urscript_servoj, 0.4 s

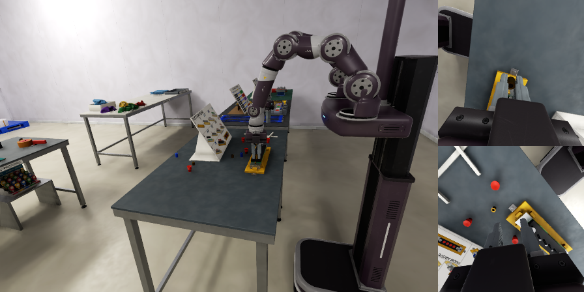R joints 15 29 34 88 0 30 111, 445 -293 180, -1 0 -100, -81 59 1, 34. L joints -10 37 35 88 -1 20 108, 440 122 120, 0 1 -100, 99 12 0, 15. Torso joints 870. Base. Camera 284 1106 569, 30 -88 -36, -95 -30 -7
servoj([0.2643, 0.5091, 0.5872, 1.5317, 0.0005, 0.5168, 1.9332]) # right
rq_move(162) # right
servoj([-0.1777, 0.6469, 0.6045, 1.5395, -0.0201, 0.3485, 1.8891]) # left
rq_move(215) # left
set_torso([0.870])
set_base([0.000, 0.000, 0.0000])

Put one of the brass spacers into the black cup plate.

servoj([0.2648, 0.5094, 0.5871, 1.5315, 0.0021, 0.5170, 1.9315]) # right
servoj([-0.4008, 0.7448, 0.5320, 1.4052, -0.0025, 0.4572, 2.0256]) # left
rq_move(255) # left
